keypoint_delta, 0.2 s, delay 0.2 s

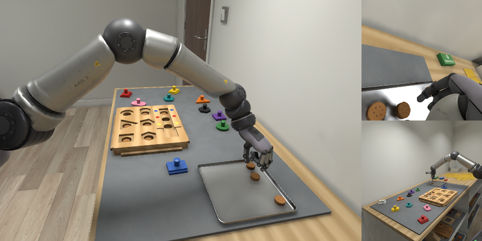R 221 388 467, 0 100 1, 72 1 -70, 21, tips 12 16 104, 13 62 105, 5 37 62, -9 34 55. Base. Camera 1250, 2 48 88, 100 -3 0

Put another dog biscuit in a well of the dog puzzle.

R505502493500500500500499500t500500500i500500500m500500499r500500500 B500500500
